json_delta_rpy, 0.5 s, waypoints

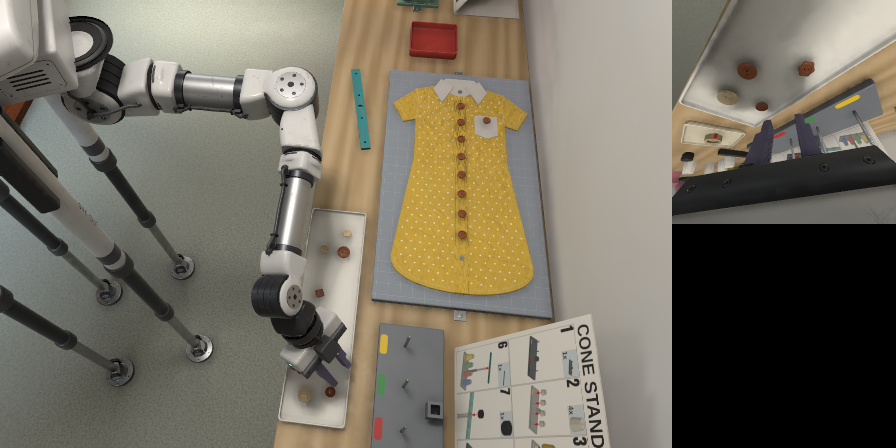R 506 -576 57, 29 -45 -84, 84 55 0, 30. Base. Camera 438 -766 984, 16 46 -88, 94 -33 0

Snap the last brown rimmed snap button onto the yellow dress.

{"arm": {"position": {"x": -22.1, "y": -22.9, "z": -18.4}, "rotation": {"roll": 0.0, "pitch": 0.0, "yaw": -2.0}}, "base": {"forward": 0.0, "left": -0.3, "turn_left": 0.0}}
